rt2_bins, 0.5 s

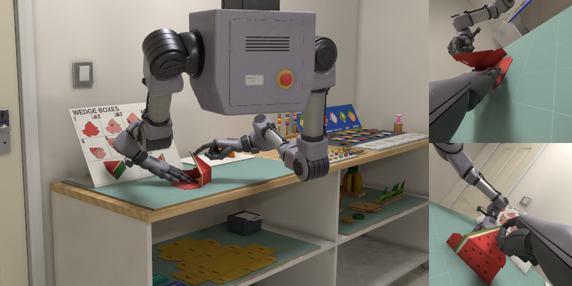R 511 -107 878, 29 53 -80, 39 70 60, 0, tips 33 78 95, 26 110 121, 5 40 64, -11 37 59, -27 36 54. L 561 53 782, 9 -20 -98, 34 93 -15, 29, tips 56 -104 74, 30 -143 97, 5 -153 102, -20 -143 99, -44 -122 85. Base. Camera -1339 707 1297, 90 -40 -17, -41 -91 0

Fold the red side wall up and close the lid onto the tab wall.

0 132 131 118 82 153 126 255 128 128 128 128 128 128 128 128 128 128 128 128 128 128 128 127 128 128 130 134 128 216 128 128 128 129 128 127 128 128 128 128 127 127 128 128 128 128 128 128
